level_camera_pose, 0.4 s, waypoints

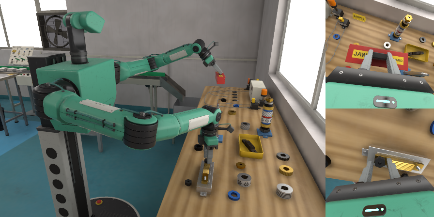R 193 577 900, 1 100 0, 13 0 -99, 38. L 354 301 1448, 68 73 -10, -14 0 -99, 35. Base. Camera 1467, -1 35 94, 100 1 0
R548644475501600500513500401038 L588575612568573490486500401035 B500500500

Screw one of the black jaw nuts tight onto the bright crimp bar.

R548644475501600501585499447038 L588575612568573490486500401025
